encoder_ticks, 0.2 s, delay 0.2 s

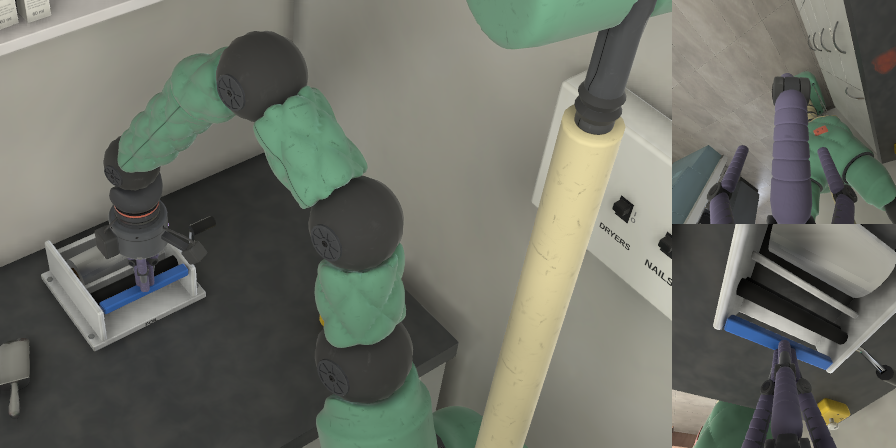R joints 77 -7 31 101 -8 35 -43, 120 -601 90, 0 0 -100, -48 -88 0, 2. L joints -31 23 10 82 -18 76 37, 495 -13 337, 0 0 -100, 0 -100 0, 102. Torso joints 278. Camera 565 419 1334, -44 -55 -71, -82 57 6
2924,1973,2401,3202,1959,2442,1560,2,1699,2315,2162,2983,1846,2907,2468,102,278

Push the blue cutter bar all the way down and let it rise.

2926,1994,2413,3194,1956,2417,1562,0,1698,2318,2162,2980,1846,2909,2469,102,278
